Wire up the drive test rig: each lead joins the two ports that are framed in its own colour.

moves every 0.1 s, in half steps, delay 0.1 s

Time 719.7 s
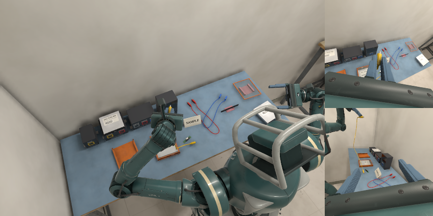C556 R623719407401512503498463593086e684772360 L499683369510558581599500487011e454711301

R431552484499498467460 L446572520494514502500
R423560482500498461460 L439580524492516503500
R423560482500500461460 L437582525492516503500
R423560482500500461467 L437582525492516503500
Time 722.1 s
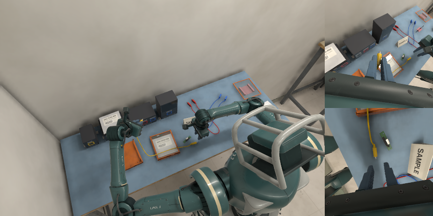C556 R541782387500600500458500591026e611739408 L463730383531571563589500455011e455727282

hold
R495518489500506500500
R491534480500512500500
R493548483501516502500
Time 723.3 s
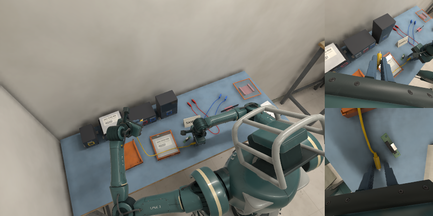C556 R539798384500600500470500595026e611746405 L463730383532571563589500455011e455727283

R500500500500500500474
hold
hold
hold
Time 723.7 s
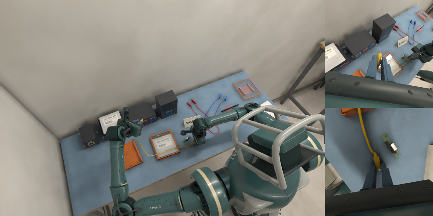C556 R539798384500600500470500595011e611746405 L463730383532571563589500455011e455727282

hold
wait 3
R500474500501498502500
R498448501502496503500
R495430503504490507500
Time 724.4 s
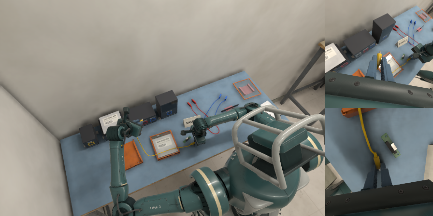C556 R539795384499600501469499595011e611744406 L463730383532571563589500455011e455727283

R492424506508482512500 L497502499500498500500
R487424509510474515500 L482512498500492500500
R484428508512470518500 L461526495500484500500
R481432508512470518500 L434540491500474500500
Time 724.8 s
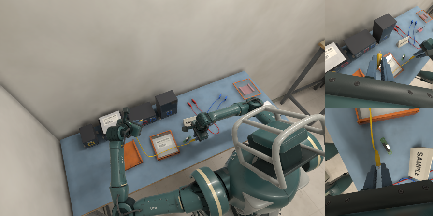C556 R537779385490599506457490590005e612736409 L461732383529571564591500459011e456725280

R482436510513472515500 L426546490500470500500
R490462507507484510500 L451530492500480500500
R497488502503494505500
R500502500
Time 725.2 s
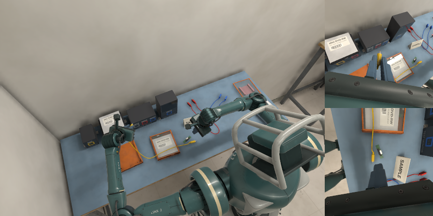C556 R534769386479597510445480581000e613732411 L449739381519571568596500473011e456721274

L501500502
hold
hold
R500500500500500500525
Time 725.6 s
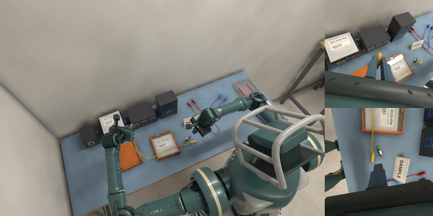C556 R534769386479597510445479581000e613732411 L449739381519571568596500473011e456722274

hold
hold
hold
hold
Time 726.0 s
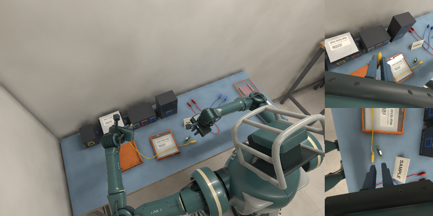C556 R534769386479597510445479581024e613732411 L449739381519571568596500473011e456722274

hold
R506504501497502499500
R514514503494508499500
R522528504489516498500
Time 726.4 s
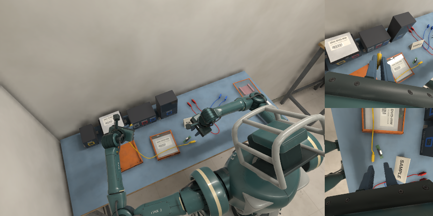C556 R535770386479597509446481582025e614733411 L449739381519571568596500473011e456722274

R532540505485522496500
R539546508482526495500 L508496502
R539546508481528496500 L527486504500496500500
R535540505483524497500 L549476508500494500500
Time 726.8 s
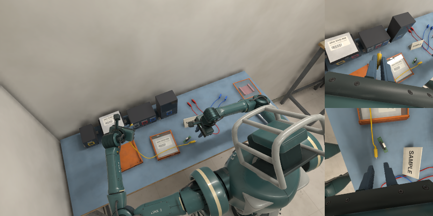C556 R543779388483599500462493592025e622739411 L452738382518571568597500474011e456721274

R527530504486518497500 L568466512500492500500
R517520503492512498500 L572464514500492500500
R508510502496506498500 L561470512500494500500
L539482508
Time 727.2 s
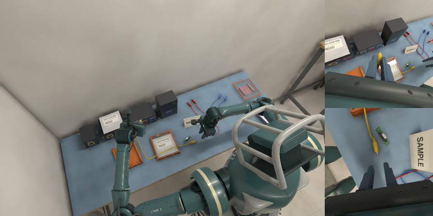C556 R547784388484599495471500596025e627743410 L465731384514571569598500480011e456723278

L517492503
hold
L500500500
hold
R497502499
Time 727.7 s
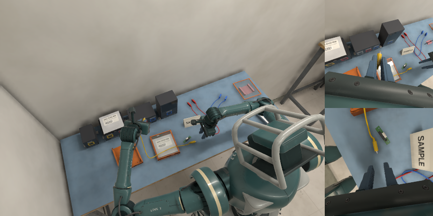C556 R547784388485599495471500596025e627743410 L467730385514571569598500480011e456724279

R482514495503500493500
R466528489504500485500
R462536487505500482500
R466538489505500482500
